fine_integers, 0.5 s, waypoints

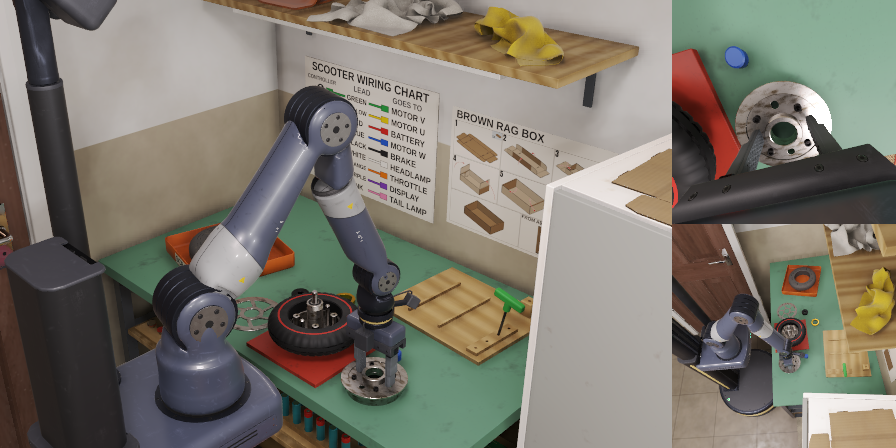R 404 -84 39, 0 0 -100, 7 -100 0, 63. Base. Camera -595 -1011 1060, 62 64 -45, 72 -70 -1
40399,-8382,3883,31349,1075,1,6275,0,0,0

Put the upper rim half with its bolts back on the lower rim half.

40364,-8382,3846,31342,1076,81,2275,16,-6,-2
